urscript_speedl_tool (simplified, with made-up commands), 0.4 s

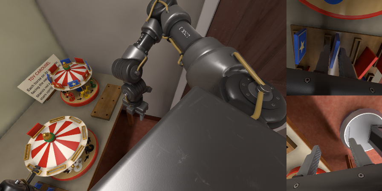R -36 577 314, 0 100 0, 84 0 -54, 57. L -431 716 -10, 0 100 0, 95 0 -33, 18. Base. Camera 759, 0 80 60, 100 0 0

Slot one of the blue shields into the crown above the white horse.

right: speedl(in_tool([0.000, 0.000, 0.000, 0.00, 0.00, 0.00]), a=5)
right: rq_move(122)
left: speedl(in_tool([0.000, 0.001, 0.000, 0.00, 0.00, 0.00]), a=5)
left: rq_move(255)
set_base([0.000, 0.000, 0.000])
